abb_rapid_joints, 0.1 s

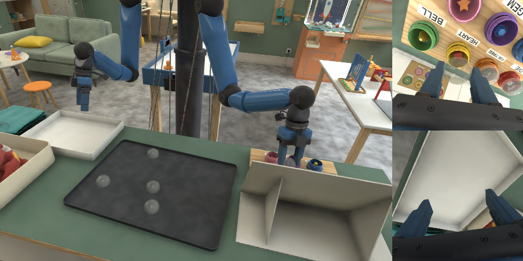R joints -10 5 125 0 -112 35, 478 -145 134, 31 5 -95, 39 90 18, 94. L joints 69 23 94 5 -108 -27, 281 687 103, 14 11 -98, -64 77 0, 46. Torso joints 665. Base. Camera 994 745 625, -71 -44 -55, -55 84 4
T_ROB_R: MoveAbsJ [-10.0,4.8,125.1,0.0,-111.8,35.1], vmax, fine, tool0;
T_ROB_R: g_MoveTo 94.0;
T_ROB_L: MoveAbsJ [69.1,23.3,93.9,5.4,-108.2,-27.2], vmax, fine, tool0;
T_ROB_L: g_MoveTo 46.5;
Set_torso [665.1];
Set_base [0.0,0.0,0.0];

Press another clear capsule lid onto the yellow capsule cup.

T_ROB_R: MoveAbsJ [-10.1,4.9,125.1,-0.1,-111.9,35.1], vmax, fine, tool0;
T_ROB_L: MoveAbsJ [69.1,23.3,93.8,5.3,-108.0,-27.3], vmax, fine, tool0;
T_ROB_L: g_MoveTo 34.9;
Set_base [0.1,0.0,0.0];
